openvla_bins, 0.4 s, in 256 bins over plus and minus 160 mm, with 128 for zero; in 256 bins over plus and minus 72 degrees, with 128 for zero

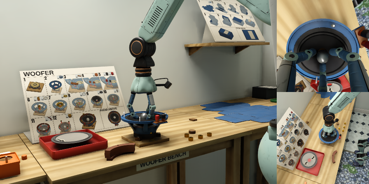R 23 90 1040, 3 99 14, -49 13 -86, 39, tips 0 -28 146, 24 13 146, -24 14 147. Base. Camera 321, -3 -99 -14

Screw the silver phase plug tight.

128 128 128 126 45 116 71 128 128 128 128 128 128 128 128 128 128 128 128
